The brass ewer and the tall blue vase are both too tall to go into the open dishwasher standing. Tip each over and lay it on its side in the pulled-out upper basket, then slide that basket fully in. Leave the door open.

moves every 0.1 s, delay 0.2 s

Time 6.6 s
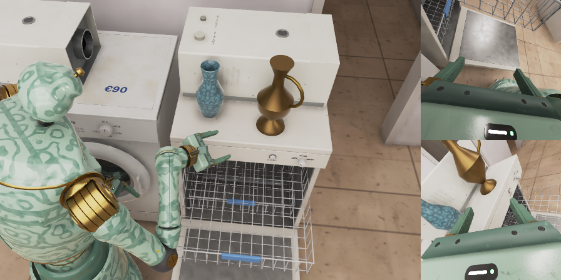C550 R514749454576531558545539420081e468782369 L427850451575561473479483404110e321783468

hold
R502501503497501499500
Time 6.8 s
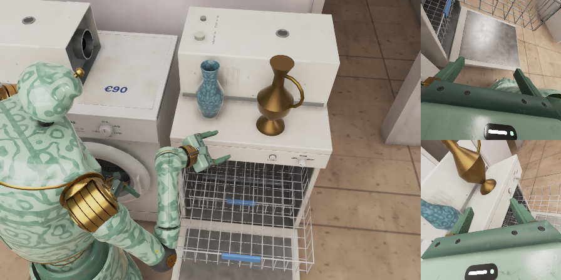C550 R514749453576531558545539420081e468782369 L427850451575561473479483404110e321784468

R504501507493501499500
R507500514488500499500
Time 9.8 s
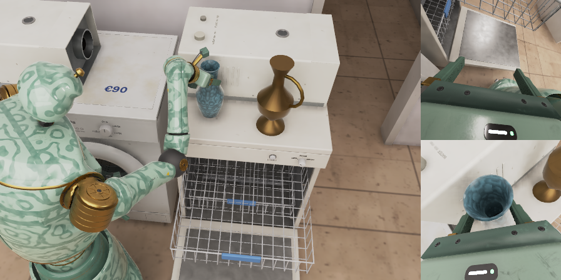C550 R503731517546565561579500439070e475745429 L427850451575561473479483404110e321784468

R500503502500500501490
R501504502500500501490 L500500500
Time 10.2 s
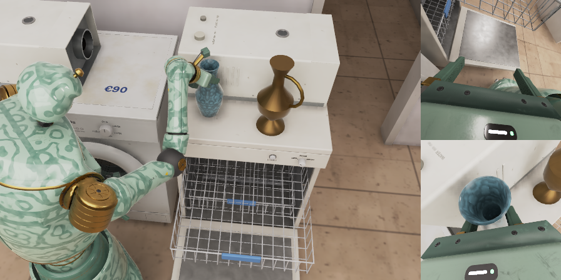C550 R504732517547564560579499439050e474745430 L427850451575561473479483404110e321784468

R500502501
R500495500
R500487499
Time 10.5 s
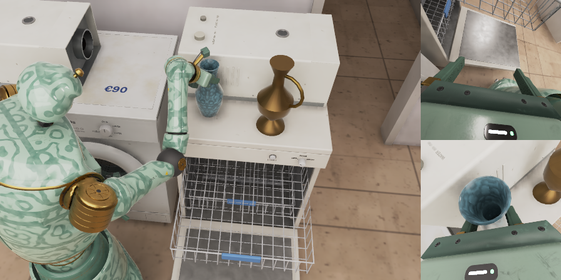C550 R504732517547564560579499439050e474745430 L427850451575561473479483404110e321784468

R499478497
R498475496
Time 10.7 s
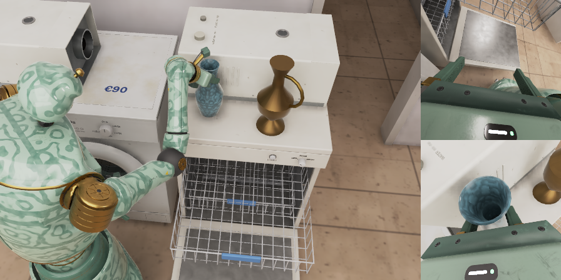C550 R504732518547565560579499439050e474744430 L427851451575561473479483404110e321784468

R499482497
hold
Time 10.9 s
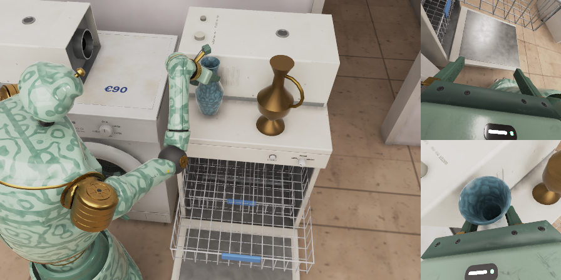C550 R504728517546565560579500439050e475742431 L427850451575561473479483404110e321784468

hold
R499497499
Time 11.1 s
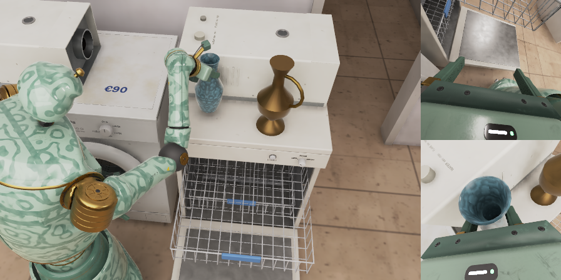C550 R504724517547565560579500439050e476739431 L427850451575561473479483404110e321784468

R500497497
R504496491499499497500
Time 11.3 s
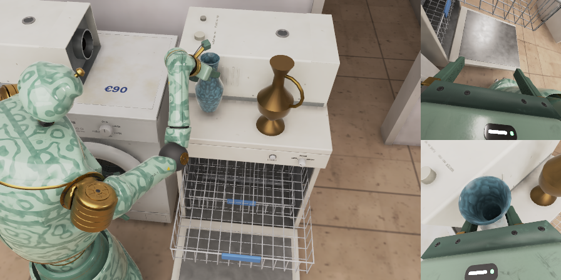C550 R504724517547565560579500439050e476739431 L427850451575561473479483404110e321784468

R509495482496498494500
R517493469493497491500e513505487
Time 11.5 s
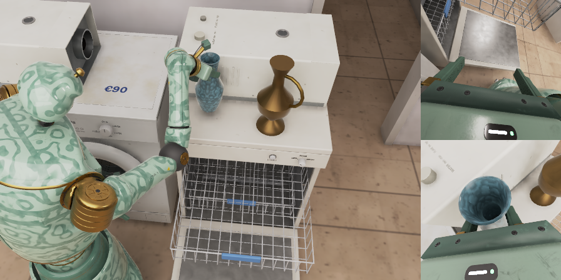C550 R504724516547565560579499439050e476739431 L427850451575561473479483404110e321784468

R522493459490496489500e516507481
R523498455488495487500e524505473
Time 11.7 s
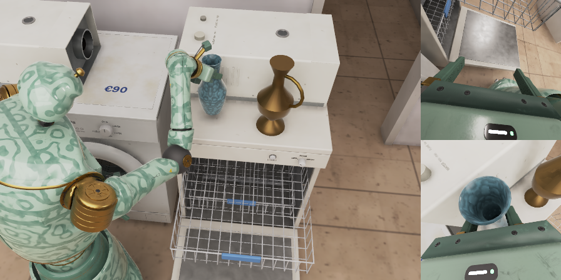C550 R507723512549564558580493441050e478739429 L427850451575561473479483404110e321784468

R521502455486495487500
R518509456485495488500
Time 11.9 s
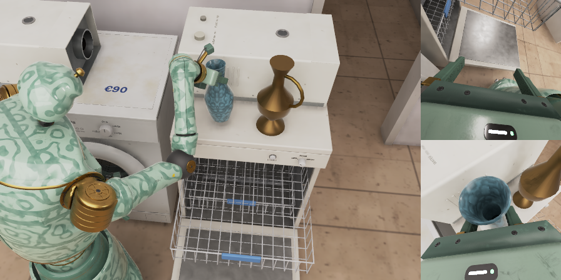C550 R512722503553564555581481444050e482741426 L427850451575561473479483404110e321784468

R517514458485495488500
R515520461484494489500
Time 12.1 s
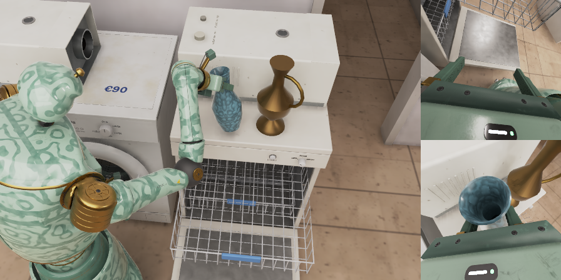C550 R516724494557565550580468450050e488742419 L427850451575561473479483404110e321784468

R514524463483494489500
R512528466483494490500
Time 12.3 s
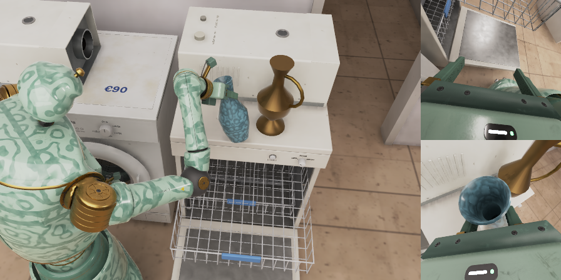C550 R520728486561565546579456457050e493743411 L427850451575561473479483404110e321784468

R510532468484494490500e509512464
R509536471484493491500e505514464
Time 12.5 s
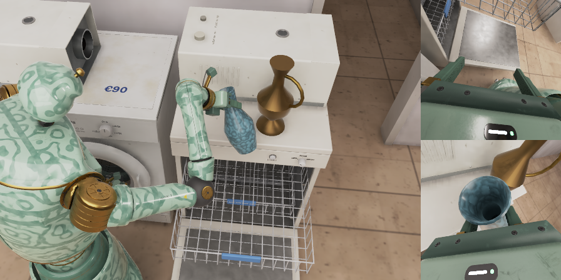C550 R523733478564565541577445466050e496744404 L427850451575561473479483404110e321784468

R507539472483492491500
R504542475483491491500
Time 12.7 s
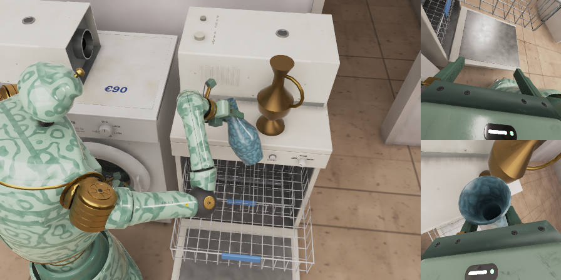C550 R525741472567565536574437476050e498747396 L427851451575561473479483404110e321784468

R501545478484490492500
R499546482485489492500
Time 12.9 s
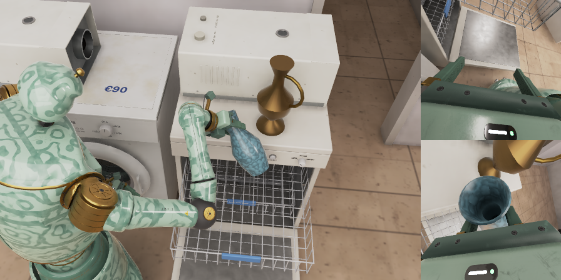C550 R526750467569564533571430489050e498751389 L427850451575561473479483404110e321784468

R498547484485489492500e491517473
R497548486484489493500e491514475
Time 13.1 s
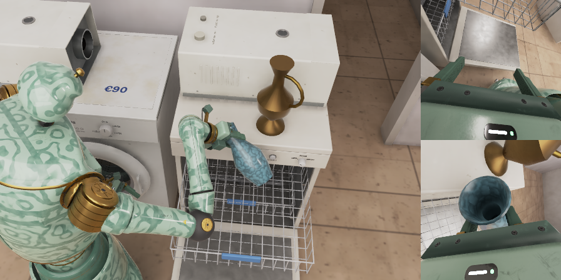C550 R527760463570564532567426502050e496756382 L427850451575561473479483404110e321784468

R497548488485488494500e490512479
R497548491485487494500e489512482
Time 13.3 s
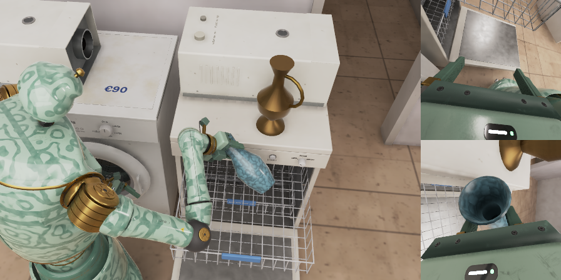C550 R526770460571563531562423515050e494760376 L427850451575561473479483404110e321784468

R498548492485487493500e490511486
R499548495485488493500e490509490
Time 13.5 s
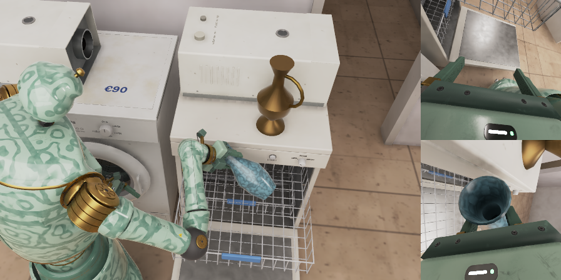C550 R526781458570564532557423529050e491763371 L427850451575561473479483404110e321784468

R500549496485488494500e491508494
R500549498485487494500e491508498
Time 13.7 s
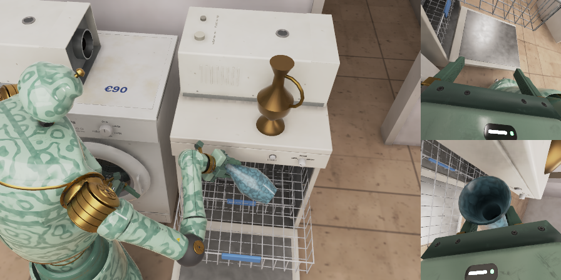C550 R526791456570564532550424542050e489766367 L427851451575561473479483404110e321784468

R501549498486487494500e492509501
R502548499486487493500e492508505
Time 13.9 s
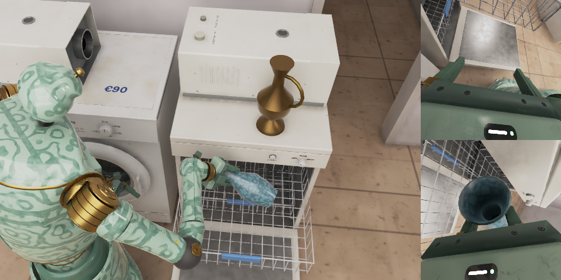C550 R526802456569564532542427554050e487768366 L427850451575561473479483404110e321784468

R503548500486488493500e492508509
R504545501486488493500
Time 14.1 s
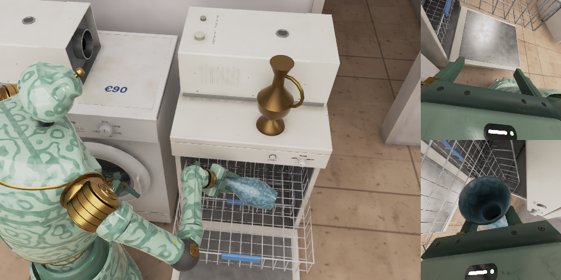C550 R526813456568565533533432565050e485770365 L427850451575561473479483404110e321784468

R505543501487489494500
R505536501490491494500
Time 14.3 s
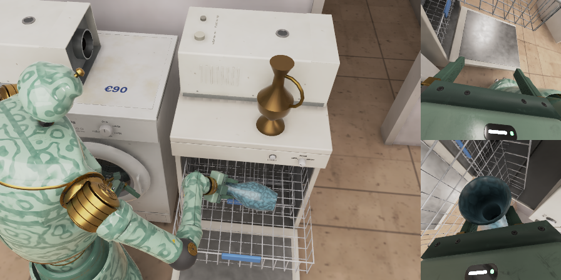C550 R527824456568565533524437574050e483771367 L427850451575561473479483404110e321784468

R503530500493494495500
R501524499
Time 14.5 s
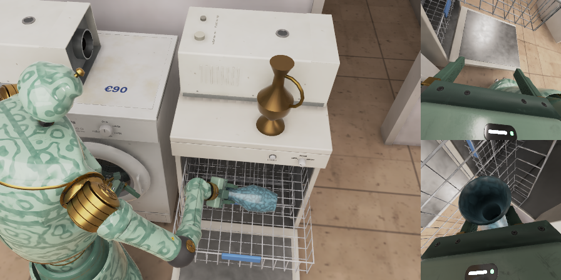C550 R528833457567566534515443581050e482773369 L427850451575561473479483404110e321784468

R500520500
R500514500
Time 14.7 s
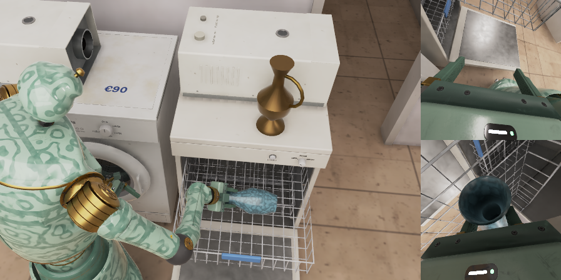C550 R529840457567566534510446584050e480774372 L427850451575561473479483404110e321784468

R500507500
R499504499
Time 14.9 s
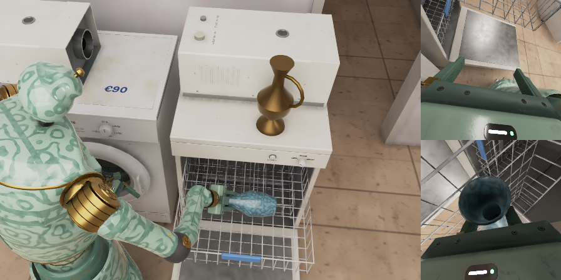C550 R529844457568566534511446584050e478776374 L427850451575561473479483404110e321784468

hold
hold
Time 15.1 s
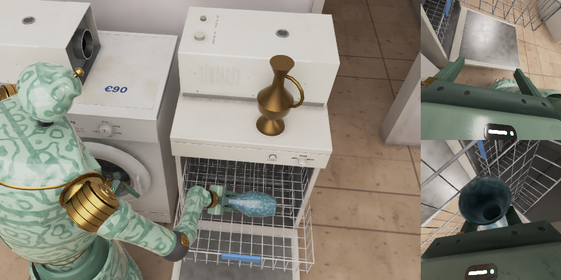C550 R529845457569564533509446584050e477776375 L427850451575560473479483404110e321784468

hold
R500503499500501502530
hold
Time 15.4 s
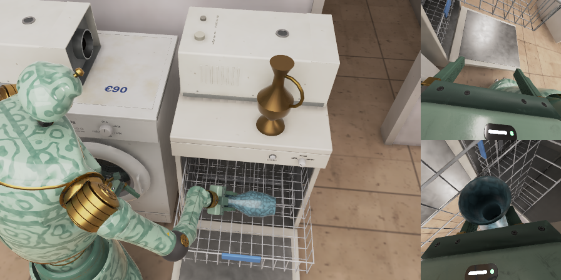C550 R529845457570564533509446584050e477777375 L427850451575561473479483404110e321784468

hold
R499499499
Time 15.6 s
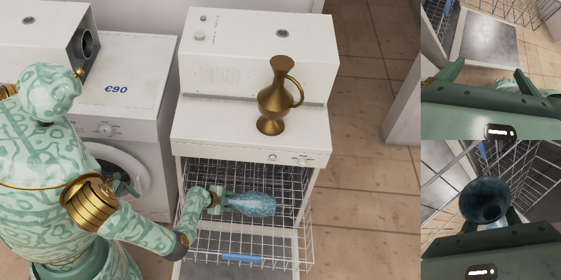C550 R529846457569564533509447584058e477777376 L427850451575561473479483404110e321784468

hold
hold
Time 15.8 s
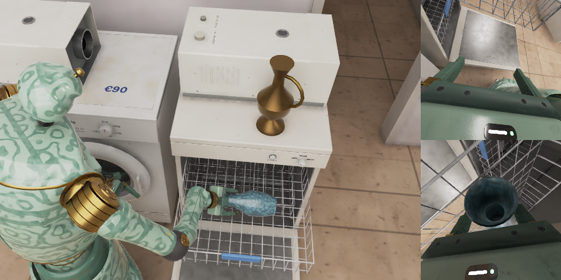C550 R529846457569565533510447584080e477777376 L427850451575561473479483404110e321784468

R500499500
hold
